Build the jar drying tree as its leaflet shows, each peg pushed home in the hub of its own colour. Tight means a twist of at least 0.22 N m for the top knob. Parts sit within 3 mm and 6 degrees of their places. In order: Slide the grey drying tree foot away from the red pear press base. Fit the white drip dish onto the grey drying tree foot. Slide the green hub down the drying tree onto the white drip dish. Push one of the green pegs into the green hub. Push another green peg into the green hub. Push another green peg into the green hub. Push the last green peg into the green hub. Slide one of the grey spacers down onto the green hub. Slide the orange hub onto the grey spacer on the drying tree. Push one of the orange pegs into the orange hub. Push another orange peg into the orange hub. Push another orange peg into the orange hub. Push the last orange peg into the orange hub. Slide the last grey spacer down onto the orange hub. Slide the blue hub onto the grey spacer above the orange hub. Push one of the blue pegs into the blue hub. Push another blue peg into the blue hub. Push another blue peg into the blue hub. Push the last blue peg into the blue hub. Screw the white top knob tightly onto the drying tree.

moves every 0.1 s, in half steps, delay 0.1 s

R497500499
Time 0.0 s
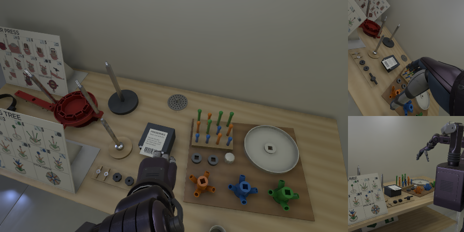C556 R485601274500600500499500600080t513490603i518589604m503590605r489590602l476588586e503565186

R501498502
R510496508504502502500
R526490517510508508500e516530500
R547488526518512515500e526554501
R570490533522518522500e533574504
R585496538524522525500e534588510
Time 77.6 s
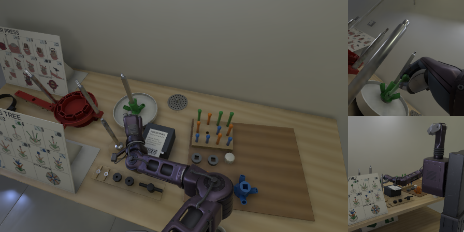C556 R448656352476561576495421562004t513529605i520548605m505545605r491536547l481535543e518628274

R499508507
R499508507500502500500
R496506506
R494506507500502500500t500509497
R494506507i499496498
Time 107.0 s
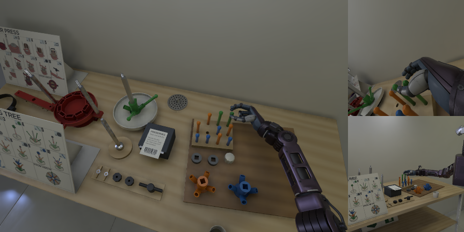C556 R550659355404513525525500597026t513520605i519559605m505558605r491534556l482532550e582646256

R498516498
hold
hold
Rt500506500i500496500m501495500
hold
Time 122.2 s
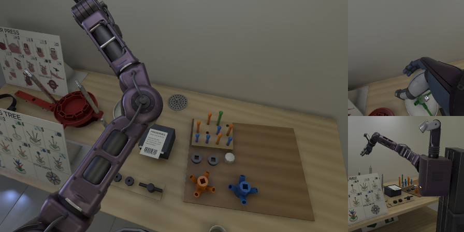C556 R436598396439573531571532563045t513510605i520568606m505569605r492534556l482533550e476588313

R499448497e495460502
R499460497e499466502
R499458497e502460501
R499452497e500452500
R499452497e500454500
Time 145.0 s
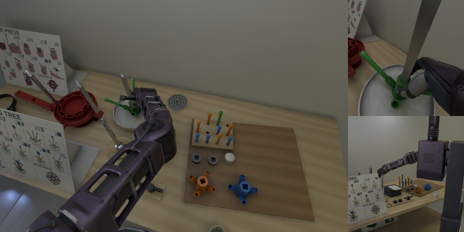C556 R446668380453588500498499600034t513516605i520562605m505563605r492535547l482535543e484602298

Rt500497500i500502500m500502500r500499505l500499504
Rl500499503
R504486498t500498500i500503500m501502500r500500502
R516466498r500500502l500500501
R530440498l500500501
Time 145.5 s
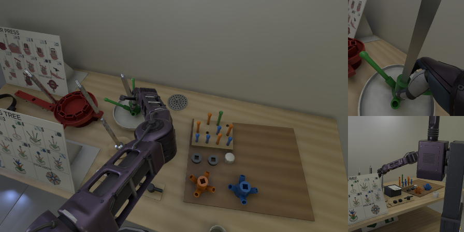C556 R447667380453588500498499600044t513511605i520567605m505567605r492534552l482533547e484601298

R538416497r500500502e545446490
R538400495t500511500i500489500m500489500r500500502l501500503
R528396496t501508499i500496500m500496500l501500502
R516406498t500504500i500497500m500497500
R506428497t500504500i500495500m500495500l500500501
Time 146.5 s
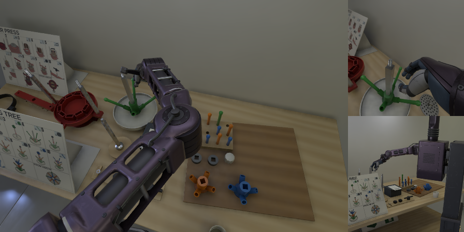C556 R456636380454589500498499600017t513527602i519556604m505557603r492534554l482533549e497584294

Rt499493502i501502501m500502502r500500501
Ri501504501
R499502496500502500500m500502501
R499504496498504502500
R503508496498506502500e503516496
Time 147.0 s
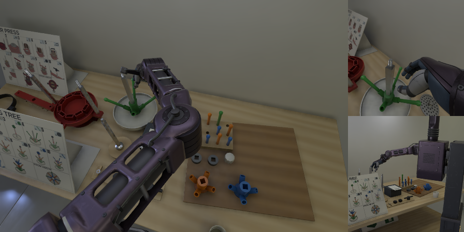C556 R456637380453588500499499600025t512521604i520558605m505559606r492534555l482533550e497584294

R505512495498506502500e503528494
R514514496498510502500e505534489
R522516495496514502500e506536485
R531520494496518502500e508542483
R544522494496522502500e509542479
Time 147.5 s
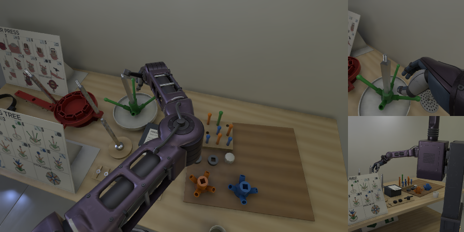C556 R459640380451587502507502600026t512520605i520559605m505559605r492534555l482533550e498590292

R560522492496526502500e513540474
R575522490496530501500e514540468
R589524485496534499500e516540464
R602522481498538496500e517538462
R614520476497540494500e519534457
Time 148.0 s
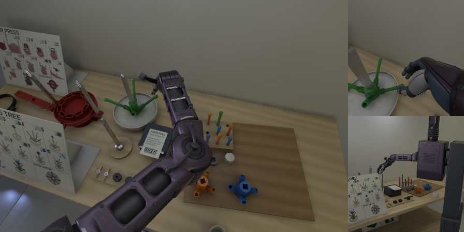C556 R479647378452587511533506594026t512520605i520559605m505559605r492534555l482533550e502603283

R623518468497542494500e521530455
R628516462497544492500e521526455
R629510455497544490500e519522457
R623504452497542490500e515518460
R617500449497540490500e515514462
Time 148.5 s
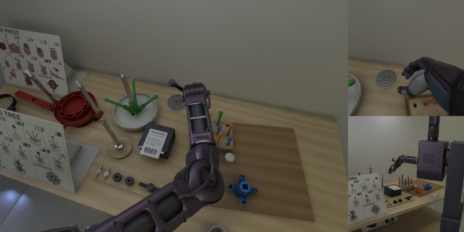C556 R512651369464590525566505575026t512520605i520559605m505559605r492534555l482533550e508609272

R603498451499536490500e514510468
R589496454499532490500e511508472
R570494463499524492500e507504479
R551494471499518494500e506502485
R530496480499512496500e505500491
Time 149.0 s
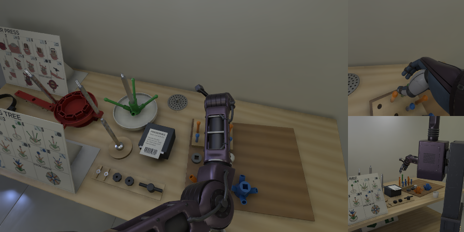C556 R535651359477592531583502555026t512520605i520559605m505559605r492534555l482533550e510610265

R513496490e501500496
hold
hold
hold
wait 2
R496500501
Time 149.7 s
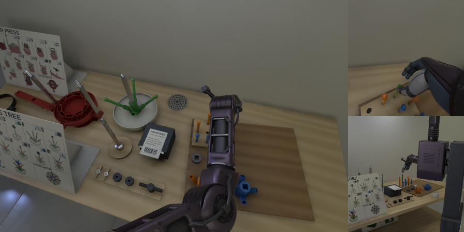C556 R539650357481593532586500551026t512520605i520559605m505559605r492534555l482533550e511610264

hold
hold
hold
R498514498
R498530496500502498500
R498544498
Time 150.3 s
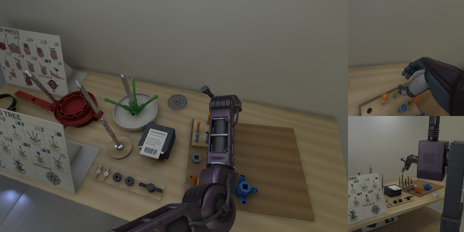C556 R539651357481593532586500551026t512520605i520559605m505559605r492534555l482533550e510611264

R496550499
R498542498
R498532498
R498514498
hold
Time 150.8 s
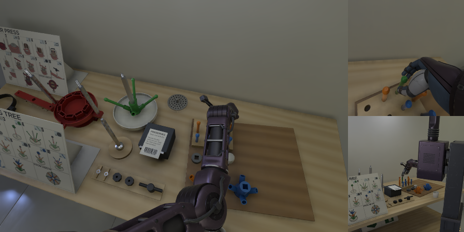C556 R539662357481593532586500550026t512520605i520559605m505559605r492534555l482533550e507615266

hold
Rt501506500i500496500m500495500
hold
Rt500506500i500496500m500495500
Rt500505500i500495500m500495500
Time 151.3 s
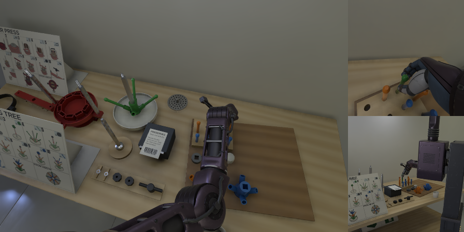C556 R539663357482593532586500550018t513524605i520555605m505554605r492534555l482533550e507616266

Rt500505500m500495500
Rt500505500i500495500m500495500
Rt500505500i500495500m500494500
Ri500495500m500499500
Rt500500499i500495500
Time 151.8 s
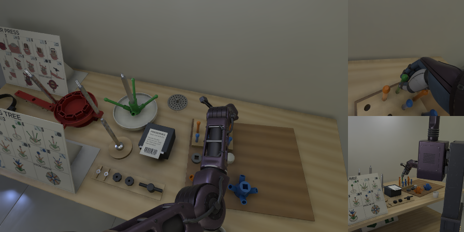C556 R539663357482593532586500550007t513529605i520549606m505548606r492534555l482533550e507615266

Rt500506498i499499499m500497498
Rt501511496i499497498m500494497r500500498l501500498
Rt501512497
Rr500500497
Rt501510497l501500498
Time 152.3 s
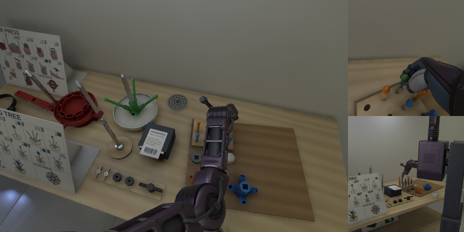C556 R539663357482593532586500550005t513531605i520549605m506549606r492534553l482533549e507616266

Ri499496499m499494498r500500498
Rr500500498l500500498
hold
Ri499495498m500493497r500500498l500500498
R498484498t501510497r500500498
R498458498r500500498l500501498
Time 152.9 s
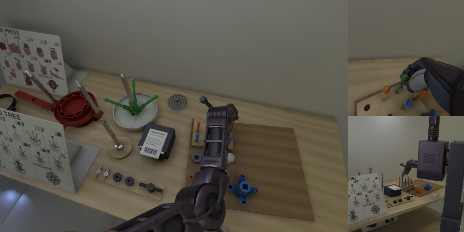C556 R539663357482593532586500550005t513531605i520548605m505548606r492534550l482533546e507616266

R498426498r500501498
R498400498l500501498
R498384498
R498380498t501512496m499493497r500501499l500501499
R479396497504494498500t501513495i498495498
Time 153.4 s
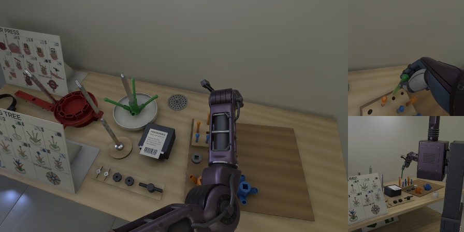C556 R539641357482593532587499550005t513531605i520548605m506548606r492535548l482534543e512608264

R444430491511486495500
R412470487519480490500r499501499
R393504483523476487500t501512496i499493498m500492496e500540450
R385526482525474487500e488556451
R383534483525474487500e476564455
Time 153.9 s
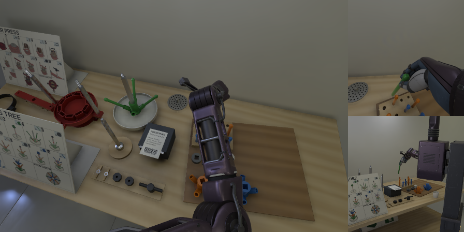C556 R521630354484589542578485561004t513531604i520549605m505548606r491536547l482535543e515608256

R381534483525474487500e469566460
R383532483525472487500
R383534483525472487500
R385534484525474487500
R383534485525474487500
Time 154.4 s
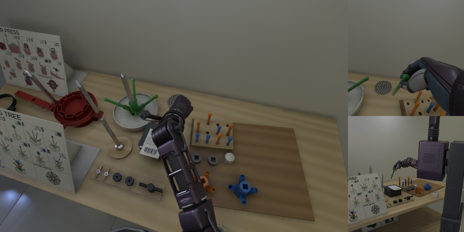C556 R492638350483580557559462571005t513531605i520548605m506548606r491536547l482535543e507624246

R383532485527474487500
R383532483527472487500e438554470
R385532482525472487500e438548472
R387534486525474487500e431546477
R392536491525476487500
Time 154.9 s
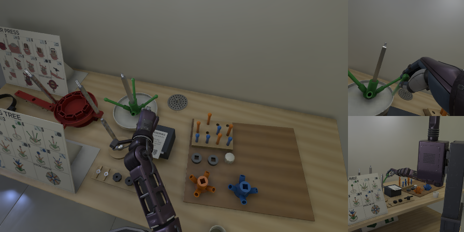C556 R462646347478569569536440571005t513531605i520548605m506548606r491536547l482535543e491640239

R414538503519480490500
R450540516509488495500
R478532521
R494516513
R499502504
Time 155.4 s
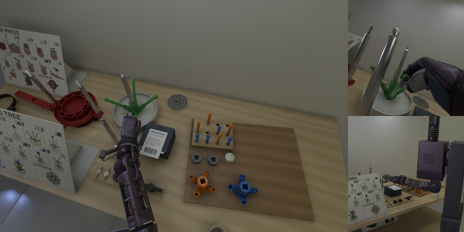C556 R447655349473562573524430568005t513531605i520548605m506548606r491536547l482535543e475648238

hold
hold
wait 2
R500500500
R502500500
hold
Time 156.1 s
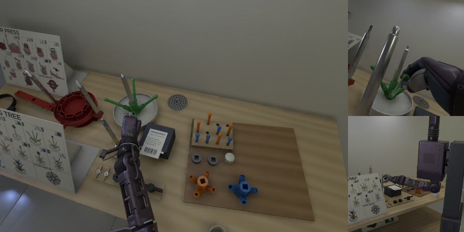C556 R447654350473562573524431568004t513531605i520548605m506548606r491536547l482535543e475648238

hold
hold
R500500502504498499500
R500502502508498499500
R500502502508498501500
R500502500508498501500
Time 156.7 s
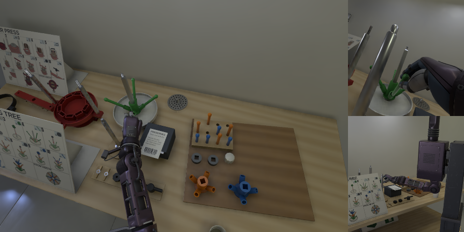C556 R448655350473560575523428566004t513531605i520548605m506548606r491536547l482535543e474648238

hold
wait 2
R498500500
R497502504
R495506507
R495508509
